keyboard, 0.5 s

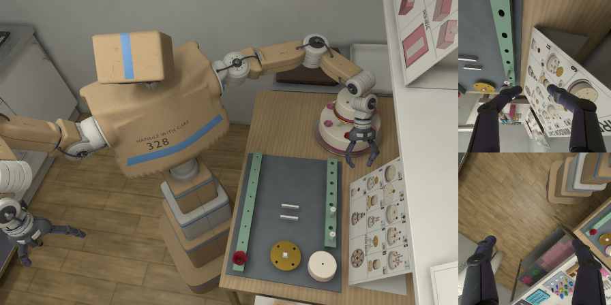R -555 835 328, 0 100 0, 88 0 48, 126, tips 0 -74 146, 0 74 147. L 369 1116 716, 1 85 -53, 100 0 1, 42, tips 0 29 146, 0 -29 147. Base. Camera 1322, -9 81 58, 99 11 0

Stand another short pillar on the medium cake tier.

L> a70 f43 s86 e11
